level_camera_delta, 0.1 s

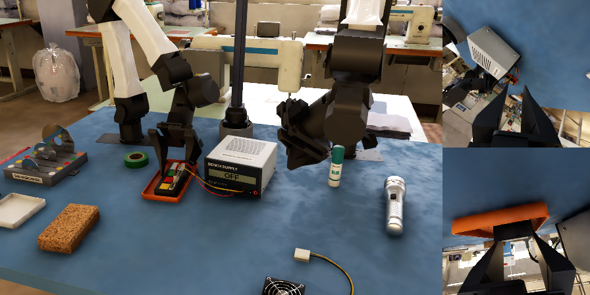R -109 436 766, -16 66 -74, 98 0 -20, 55. L 137 331 634, -59 72 37, -6 42 -91, 30. Camera 1255, 0 43 90, 100 0 0

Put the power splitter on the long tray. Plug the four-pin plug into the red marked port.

R501485505500499500507 L500500500500500500500
